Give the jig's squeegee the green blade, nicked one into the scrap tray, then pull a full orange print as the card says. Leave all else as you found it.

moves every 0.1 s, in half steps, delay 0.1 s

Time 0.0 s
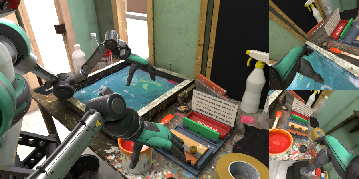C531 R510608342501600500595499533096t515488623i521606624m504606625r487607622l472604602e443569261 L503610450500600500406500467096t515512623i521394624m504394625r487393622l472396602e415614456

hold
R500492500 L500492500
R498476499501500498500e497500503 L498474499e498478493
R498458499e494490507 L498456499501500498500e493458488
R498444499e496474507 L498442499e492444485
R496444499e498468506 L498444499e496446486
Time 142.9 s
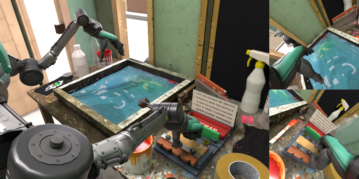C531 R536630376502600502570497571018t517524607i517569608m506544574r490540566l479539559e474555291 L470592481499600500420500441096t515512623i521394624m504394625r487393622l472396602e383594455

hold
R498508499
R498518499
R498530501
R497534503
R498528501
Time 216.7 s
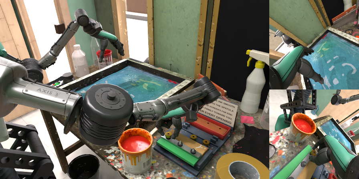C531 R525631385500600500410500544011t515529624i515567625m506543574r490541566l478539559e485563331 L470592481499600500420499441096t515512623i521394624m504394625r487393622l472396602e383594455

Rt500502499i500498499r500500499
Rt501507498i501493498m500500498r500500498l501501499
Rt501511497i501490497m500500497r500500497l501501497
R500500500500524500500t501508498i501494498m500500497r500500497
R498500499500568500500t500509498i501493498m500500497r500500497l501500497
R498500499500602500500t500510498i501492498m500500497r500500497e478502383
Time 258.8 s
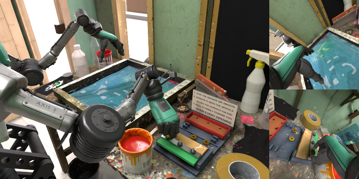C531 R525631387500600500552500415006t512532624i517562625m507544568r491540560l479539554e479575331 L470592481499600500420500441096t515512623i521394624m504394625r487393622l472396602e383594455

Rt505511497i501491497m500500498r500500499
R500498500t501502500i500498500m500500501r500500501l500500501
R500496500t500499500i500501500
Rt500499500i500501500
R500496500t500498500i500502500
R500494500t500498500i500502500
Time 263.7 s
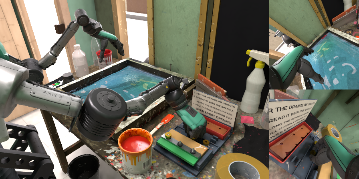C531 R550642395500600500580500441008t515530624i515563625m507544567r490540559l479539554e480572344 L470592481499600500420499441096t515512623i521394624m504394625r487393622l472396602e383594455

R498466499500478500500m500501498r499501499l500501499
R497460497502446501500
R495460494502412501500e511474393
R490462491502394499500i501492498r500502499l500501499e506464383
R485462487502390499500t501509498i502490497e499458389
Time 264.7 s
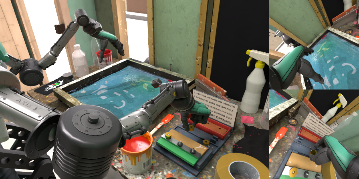C531 R545627390500600499578501563008t515531624i516563625m507545563r490543556l478542551e481558306 L470592481499600500420499441096t515512623i521394624m504394625r487393622l472396602e383594455

R482492476504422501500t502516495i503484495
R482496476504422499500
R481498473504416499500
R477500470502404501500
R476500470502396501500
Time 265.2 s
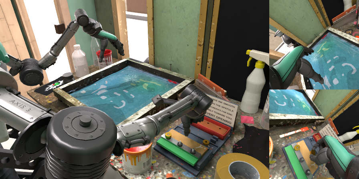C531 R540625384500600500517500599007t515531624i517562625m507545563r490543556l478542551e480557304 L470592481500600500420500441096t515512623i521394624m504394625r487393622l472396602e383594455

R475502472502392501500
R478504477502390501500e526504587
R484502483502390501500e528494609
R492500491500410500500
R495498496498452501500
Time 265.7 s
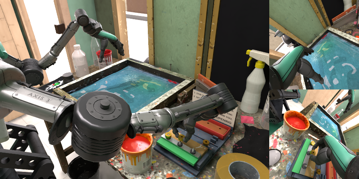C531 R535626377501600501429500570007t515531624i517562625m507545563r490543556l478542551e486560322 L470592481499600500420500441096t515512623i521394624m504394625r487393622l472396602e383594455

R497498497498486501500
R499498498t503514496i500487495
Rt503508498i499492497
Rt503507499i500493498
Rt501507498
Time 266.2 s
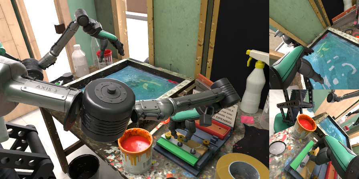C531 R534626376500600501416499554008t516531624i515563625m507545563r490543556l478542551e487559329 L470592480499600500420500441096t515512623i521394624m504394625r487393622l472396602e383594455

Ri501493498m500500501r500500501
hold
R500502500
R502510501
R502516501
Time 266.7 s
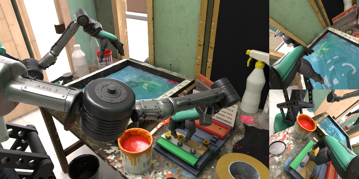C531 R534626376500600500416499554008t517531624i515563625m507545563r490543557l478542551e487559330 L470592481499600500420500441096t515512623i521394624m504394625r487393622l472396602e383594455

R500514500
R500508500
Rt499509498i501491498
Rt499511497i501489497r500500499
R500506500t500513497i502488497m500500499
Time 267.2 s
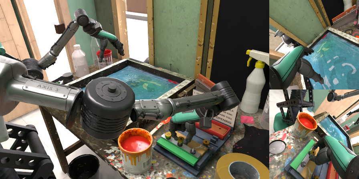C531 R534628377500600501416499554008t517531624i515563625m507545563r490543557l478542551e486560332 L469592481500600500420500441096t515512623i521394624m504394625r487393622l472396602e383594455

Rt500514496i502486496
Rt501516495i503484495
R500500500t500516495
hold
hold
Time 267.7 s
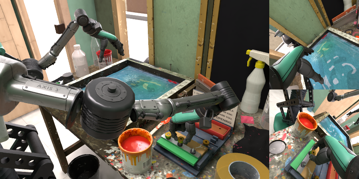C531 R534628377500600500416499554007t516531624i516562625m507545563r490543556l478542551e486560332 L469592481500600500420500441096t515512623i521394624m504394625r487393622l472396602e383594455

hold
hold
hold
hold
R500502500
hold
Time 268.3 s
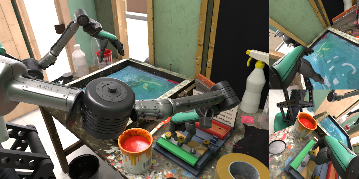C531 R534628377500600500416499554007t515532624i516562625m507545563r490543556l478542551e486560331 L470592481500600500420500441096t515512623i521394624m504394625r487393622l472396602e383594455

hold
R498500499
hold
R499498502
R503496503t502511497i501489497
R502500501t502509498i500491498
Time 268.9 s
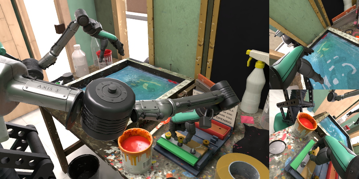C531 R534628377500600500416499554007t515531624i516562625m507545563r490543556l478542551e486560331 L470592481499600500420500441096t515512623i521394624m504394625r487393622l472396602e383594455

Rt502506498i500493498
R498502499m500500501
R498504499i501493498r500500501
R501504498i501494498l500500501
R501502498t501508498i501493498
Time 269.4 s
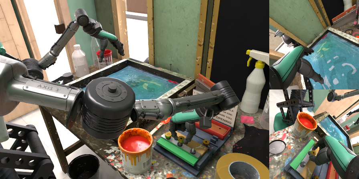C531 R534628377500600500416499554008t516531624i515562625m507545563r490543556l478542551e486560332 L470592481500600500420500441096t515512623i521394624m504394625r487393622l472396602e383594455

R500502500t501510498i502491497
Rt501511498i502489497r499500499
R498504499t501513497i502487496l500500499
Rt501514496i502486496m500500499
R500506500t501516495i502485495
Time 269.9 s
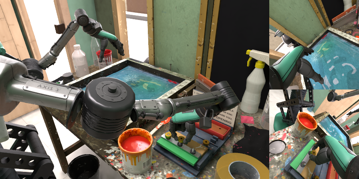C531 R534629377500600500416500554007t516532624i516562625m507545563r490543556l478542551e486560332 L470592481500600500420500441096t515512623i521394624m504394625r487393622l472396602e383594455

R500504500
hold
hold
hold
R500500500
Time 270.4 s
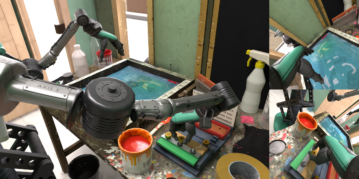C531 R534629377500600500416499554006t515532624i515562625m507545562r489543556l478542551e486560332 L470592481500600500420500441096t515512623i521394624m504394625r487393622l472396602e383594455

R498498499
hold
R499498502t501512496i502488496
R503498503t501507498i501493498r500501499
R501500502t501506499i501495499m499500501r500501500l501500500
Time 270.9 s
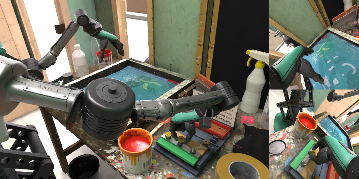C531 R534628377500600500416499554007t515532624i516562625m507545562r489543556l478542551e486560331 L470592481499600500420500441096t515512623i521394624m504394625r487393622l472396602e383594455

R500502500r500500501l501500501
Rt500507498
R498504499m500500501
R499504498
R501500498t501507498i501492498
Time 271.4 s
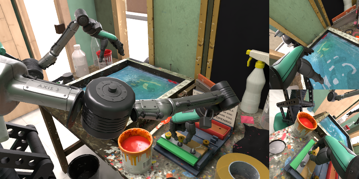C531 R534629377500600500416500554007t515531624i516562625m506545564r490543557l478542552e486560332 L470592481500600500420500441096t515512623i521394624m504394625r487393622l472396602e383594455

R501498498t501510498i501490497r500500499
Rt502512497i502487496m500500499l500500499
R498502499t501507498i501492497
Rt501504499i501495499
R500504500t501503499i500496499m500500501r500500501l501500501
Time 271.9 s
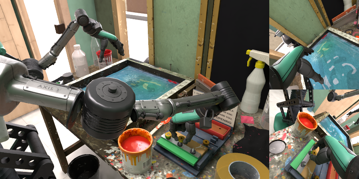C531 R534629377500600500416500554006t515532624i516562625m506545563r490543556l478542551e486560332 L470592481499600500420500441096t515512623i521394624m504394625r487393622l472396602e383594455

Rt501506499i500495499m500500502
Rt501506498i501494498
R501500498t500507498i501492498m500501500
R501498496t500508498r500500499l500500499
R501498498m500500499
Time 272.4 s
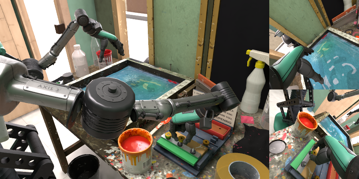C531 R534629377500600500416500554006t515532624i516562625m506545564r490543557l478542552e486560332 L470592481499600500420500441096t515512623i521394624m504394625r487393622l472396602e383594455

R498502499t501505499i501494498
Rt501504499
R499504502t501504499i501496499m500500501r500500501l501500501
Rt500506499i500495499
R498504499t500507498
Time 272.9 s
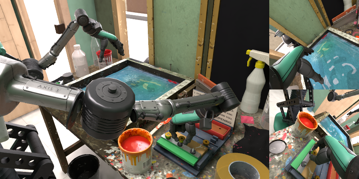C531 R534629377500600500416499554007t516532624i516561625m506545564r490543557l478541552e486560332 L470592481500600500420500441096t515512623i521394624m504394625r487393622l472396602e383594455

Rt501509498i501493498
Rt501509497i501492497m500500499r500500499l500500499
R500502500t501510497i501491497
R500504500
Rt501514496i502487496
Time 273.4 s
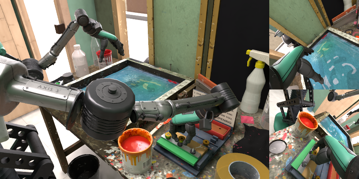C531 R534630376500600500416500554005t515533624i516561625m506545563r490543557l478541551e486560332 L470592481499600500420500441096t515512623i521394624m504394625r487393622l472396602e383594455

R500504500t501515495i502486495r500501499
R500502500t499491503i499508503m500499508r500498507l501498506
R500504500i498511504r500498507
R500500500i498511503
Ri500503501r500500502
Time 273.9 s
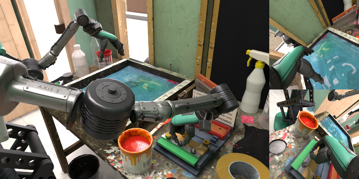C531 R534631376500600500416500554004t515534624i515562626m507543570r490541563l479539556e486561332 L470592481499600500420500441096t515512623i521394624m504394625r487393622l472396602e383594455

Ri500499499m500500502r500500502l500500502
Rm500500502r500500502
R500498500m500500502r500500502l500500502
R500498500t500497500i500503500m500500502
R500494500t500491500i500509500
R500486500t500491500i500509500
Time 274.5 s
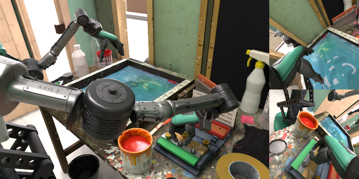C531 R534630376500600500416500554009t515530625i515564625m507543574r490541566l479539559e486561332 L470592481499600500420500441096t515512623i521394624m504394625r487393622l472396602e383594455

R500478500t500493500
R499474502498506499500
R502476507495518503500
R505482512494534505500
R509490519491554508500
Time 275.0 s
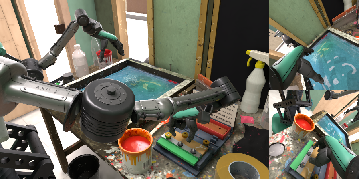C531 R535625377499600498421500561021t515521625i515572625m507543574r490541566l479539559e487559329 L470592481499600500420500441096t515512623i521394624m504394625r487393622l472396602e383594455

R510496522490568512500
R511496526492574514500
R511498526494574515500
R514498523494572515500e493500467
R513502520495570517500e495498467
